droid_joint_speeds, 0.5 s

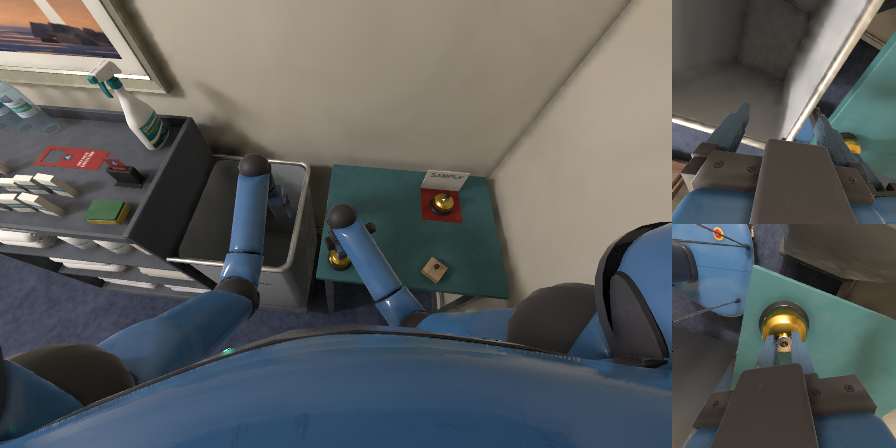R joints -24 3 98 0 -101 -82, 420 -60 866, 0 0 -100, 96 29 0, 22. L joints -9 21 85 0 -106 9, 554 144 928, 0 0 -100, 0 -100 0, 94. Torso joints 761. Base. Camera 95 -7 1668, 47 -5 -88, -12 -99 0

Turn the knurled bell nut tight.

[-0.01, 0.01, -0.02, -0.01, 0.00, 1.41, 1.00, 0.00, 0.00, 0.00, 0.00, 0.00, 0.00, 0.00, 0.000, 0.000, 0.000, 0.000]
